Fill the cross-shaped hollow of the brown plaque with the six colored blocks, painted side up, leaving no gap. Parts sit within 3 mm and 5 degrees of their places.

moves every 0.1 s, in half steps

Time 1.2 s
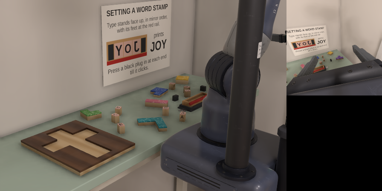C519 R610546569455506589587478545110e585477501

R499500502500500500490
R489504504497496500500
R477512509493492499500
R454526514487484497500
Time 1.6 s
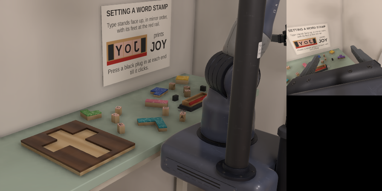C519 R607548571452510587585479549100e585477501

R431540521480476496500
R411552520474470494500
R396560515469464490500
R392564504469460487500
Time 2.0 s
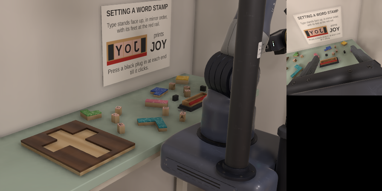C519 R587560575434529569569488571100e582476506

R396564494469460484500
R402562484471460481500
R407560478473460480500
R415560471475458477500
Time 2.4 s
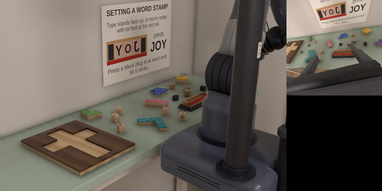C519 R566574571423551538543497590100e576476511

R424556466478458474500
R434540461482460472500
R442520457485460472500
R450506456487460471500
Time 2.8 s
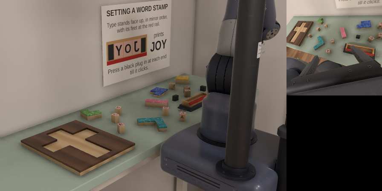C519 R551581562428570507513504599100e569475512

R458500460490460471500
R465498461494460469500
R471500463497458469500
R477500465500458469500
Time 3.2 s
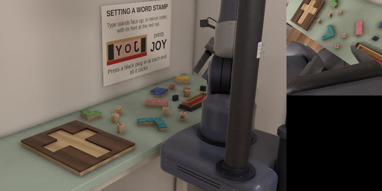C519 R544581554448584485484508598100e560473505

R480498471503458471500
R482498475506458474500
R485500480509456474500
R486506486510456475500
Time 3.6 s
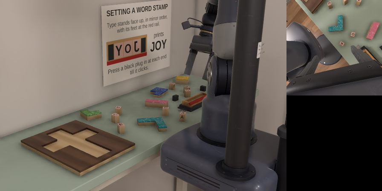C519 R540581549474594477455509589100e556472498

R485516490513456477500
R481524495515456479500
R478528498518456481500
R475530502520454485500
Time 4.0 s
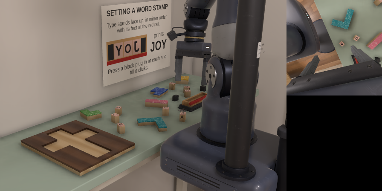C519 R535587548496599484429509570100e555472497

R472530503520452488500
R466530503520452488500
R458532504522452492500
R452530502522452495500
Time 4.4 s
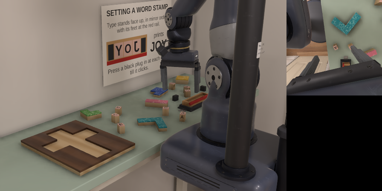C519 R528593548506600498411507546100e553472499

R449530499523450498500
R441530496521450499500
R437530492520450501500
R436528486517452504500
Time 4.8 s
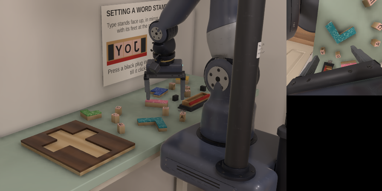C519 R514600547504598518400503506100e547473502

R443526481515458507500
R456520481511468506500
R469512487507478504500
R485506493503488503500
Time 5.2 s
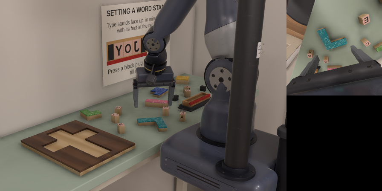C519 R506604543497597525401501486100e542474503

R494502498
hold
hold
R502502501
